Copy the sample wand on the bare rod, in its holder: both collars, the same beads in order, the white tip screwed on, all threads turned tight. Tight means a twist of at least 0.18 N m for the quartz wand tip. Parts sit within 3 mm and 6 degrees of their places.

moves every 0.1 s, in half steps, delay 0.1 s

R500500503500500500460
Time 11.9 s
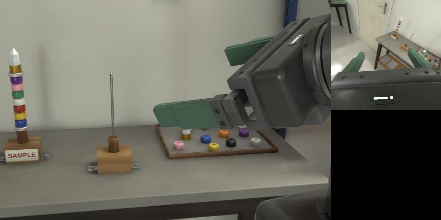C519 R508531356432529568560469573110e565433353

R499504517500504497460
R498512540498510491460
R495522566496518487500
R495530590495524483460
R495536602493526480475
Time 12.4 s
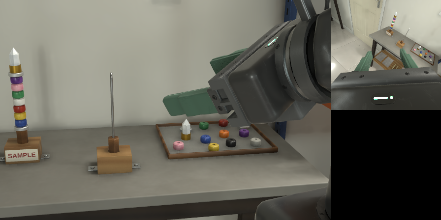C519 R507534366442535574565466568060e564432355

R496536606490528480500
R496536606490528482500
R498538605488526484500
R499538603488524484500
R502536603487524485500
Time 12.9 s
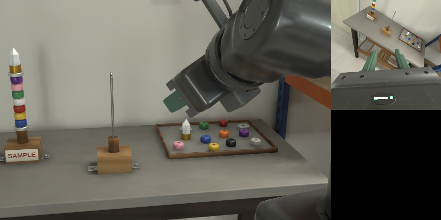C519 R506545395469550581574460553045e556431363

R503536602485524486500
R506536602484524488500
R506536602483522491500
R508536601483522493500
R509536600483522493500
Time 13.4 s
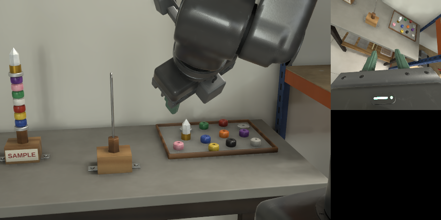C519 R508555422494564576580458542045e545432375

R509536600482522495500
R509536600483520496500
R509534600485520498500
R509534600484520501500
R509534600484520503500
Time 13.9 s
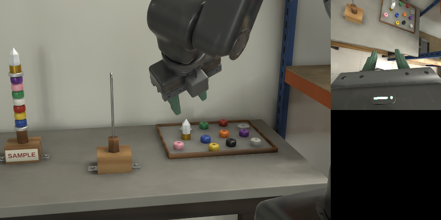C519 R511565449511576564586461532045e536436393

R509534600486518505500
R506534599487518504500
R506534599488518505500
R506534599488518508500
R506534599490518509500
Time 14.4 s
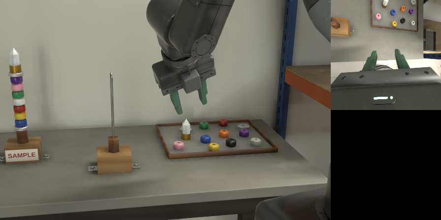C519 R513574476518585550593468521045e530443414

R506534599491518511500
R505532601494518511500
R503532599494518511500
R503532599497516511500
R505532601497516511500
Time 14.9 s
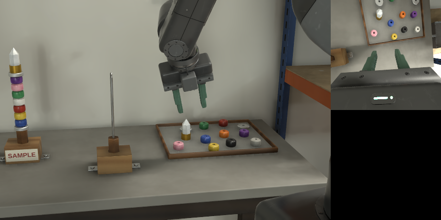C519 R515584504516590540598479507045e528454433

R506532599498516513500
R506532599501516513500
R505530601502518511500
R505530601505518512500
R505540595505516512500
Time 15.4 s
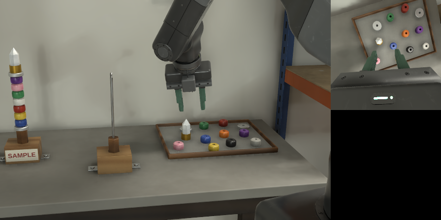C519 R517593532512592537599490491045e528468451

R507552588508516512500
R505552574508514509500
R503544554507512507500
R503526530
hold
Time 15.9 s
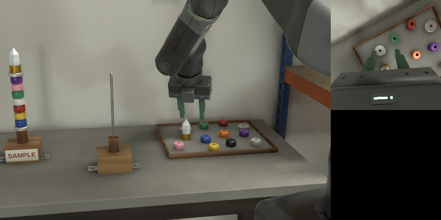C519 R519606552510591540597500478045e528486465

R500500500
hold
hold
R492500500
R476506503501498501500
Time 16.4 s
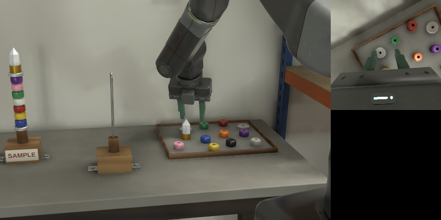C519 R518607552510591541597500478045e529488466

R474522507501496501500
R487540509
R497540508
R501528507
R503514503
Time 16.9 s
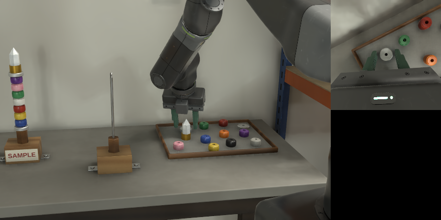C519 R514615555508591541598500479045e526495468

hold
R500500497
R500498497500500500460
R501498499500500500460
R501498499500500500460
hold
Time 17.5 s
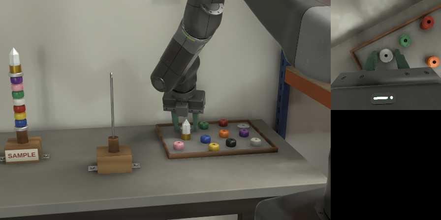C519 R514616555508591541598500479040e526497469

R499498499501500499466
hold
R501500499500500500500
hold
hold
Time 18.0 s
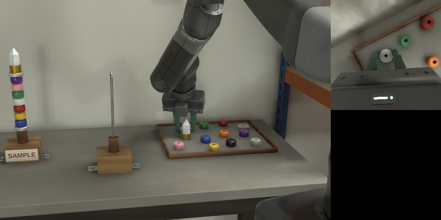C519 R514616555509591542598500479034e525497469

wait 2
R499476493
R497452484
R486426470500496500500
R475416455500492500500
R465414443500490500500
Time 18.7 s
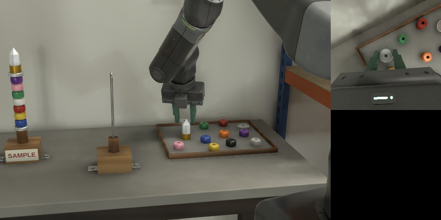C519 R513607552508591542598500481034e526489465

R459422437500488500500
R457424434500488500500
R458424436500488500500
R458424436499488501500
R458424436497486500500
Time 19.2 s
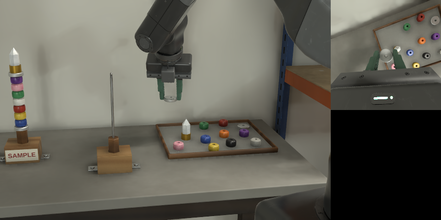C519 R502585536504590543600500491034e524469449

R459422434499486499500
R459424434500488500500
R457428431500488500500
R455432430500486500500
R451442425500486500500
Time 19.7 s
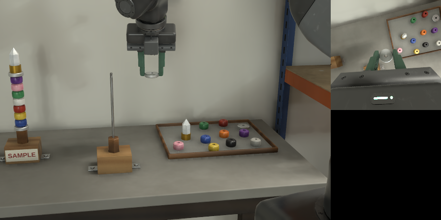C519 R489565518499590543600500504034e526454431

R448456418499486501500
R444472414499486501500
R446484414500486500500
R457494428500490500500
R469500447499494501500
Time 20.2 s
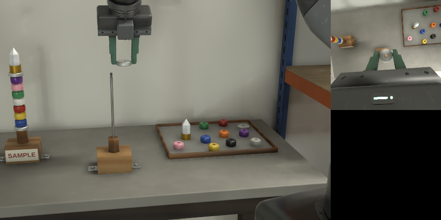C519 R474555496493590542599500517034e526446416

R486502472499496501500
R498500491
hold
hold
hold
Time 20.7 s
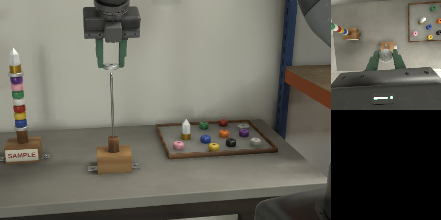C519 R470555489491591541598500520034e525445412

hold
R504498499
hold
hold
R503498497
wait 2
R501500513
R497504527
R496510531
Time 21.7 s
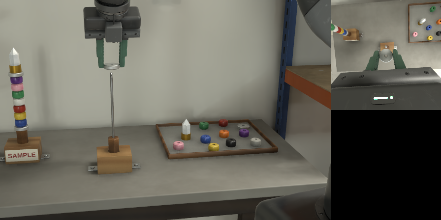C519 R470555491491591541598500520034e524446413

R496512528
R499516517
R501520507
R503530500
R503546497
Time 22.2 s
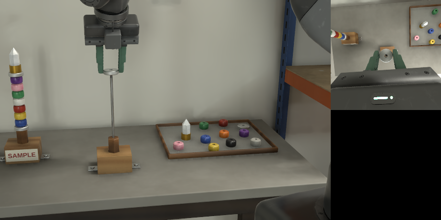C519 R469561496491591541598500520034e521449418

R501568499
R503586500
R503592500
R503590497
R504586496
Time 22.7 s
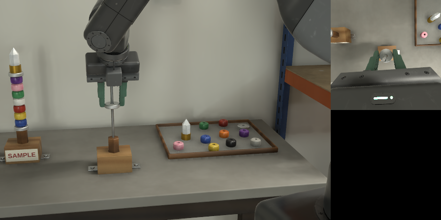C519 R469582496491591541598500520034e513458425

R503578497
R501556499
R501532499500500500511
R503512497
hold
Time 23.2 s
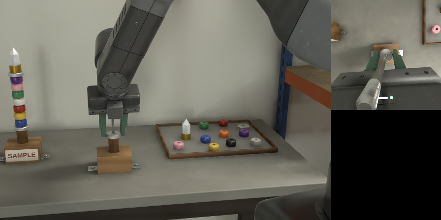C519 R469598496492591541598500520034e506469432

hold
hold
hold
hold
hold
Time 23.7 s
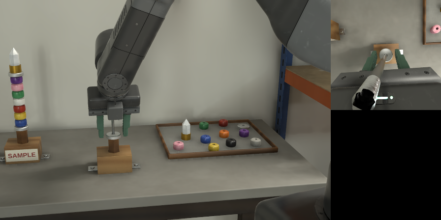C519 R469598496492591541598500520045e506469432

hold
hold
R507488478
R516480458500500500494
R542480460500504500500
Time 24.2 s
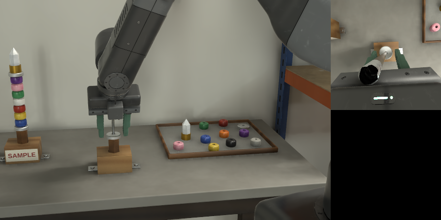C519 R469596493491591541598500520045e506468431

R569488478500510500500
R587502513500516500500
R591514541499518501500
R593520556497518500500
R592518560499518499500
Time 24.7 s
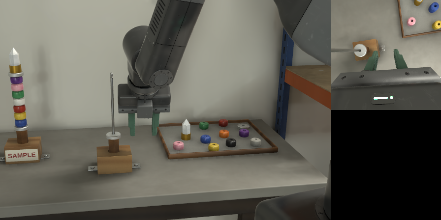C519 R489597495496591542600500508039e515463435

R587518564500518500500
R583518568500518500500
R578518572500520500500
R574516576500520500500
R571516581500520500500
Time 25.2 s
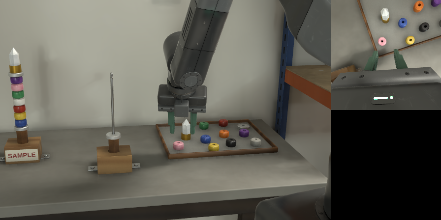C519 R512602513504591541600500490039e526468449

R565516581500518500500
R552514566501516499500
R534508547501512499500
R517502525
hold
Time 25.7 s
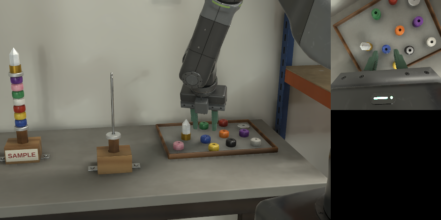C519 R526606531509591540597500476039e532475459

hold
hold
hold
hold
R499498499
hold
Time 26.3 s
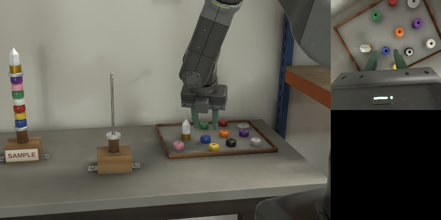C519 R526606531510591540597500476039e532476460

hold
hold
R501512501
R503524503
R503534506
R504536507
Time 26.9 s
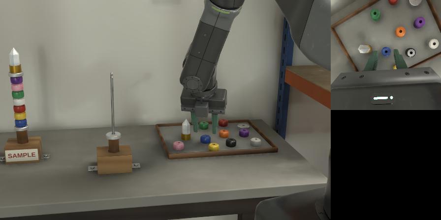C519 R526610532510591540597500476039e532478461

R504530504
R503518503500500500500
hold
hold
R500498497500500500461
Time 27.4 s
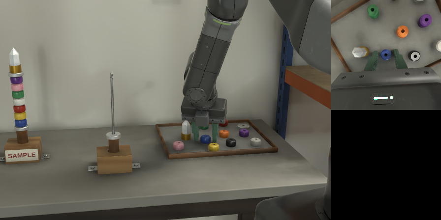C519 R527616533510591540597500476039e532484465

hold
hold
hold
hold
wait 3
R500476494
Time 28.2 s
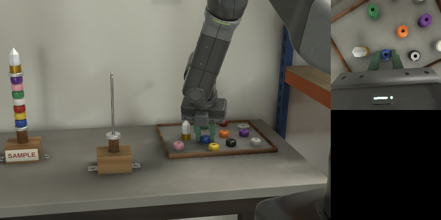C519 R527616533510591539597500476027e532484465

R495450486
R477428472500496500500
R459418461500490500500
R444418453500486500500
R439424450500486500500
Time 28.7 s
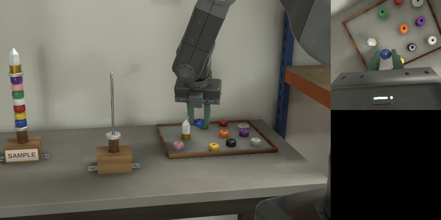C519 R520599527508591540598500481028e531472456

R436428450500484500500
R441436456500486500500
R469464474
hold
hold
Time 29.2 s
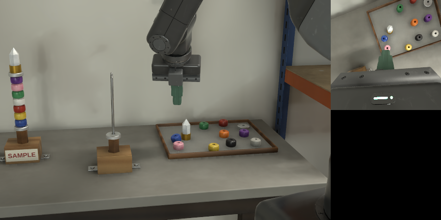C519 R507585517504591541600500491000e527460441

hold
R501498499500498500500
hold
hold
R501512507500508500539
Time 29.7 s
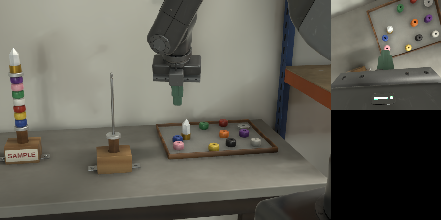C519 R507585517503591541600500492000e527460441

R502528517500516500500
R501546528500524500500
R500556535500532500500
R499562538500534500500
R501560537501532501500
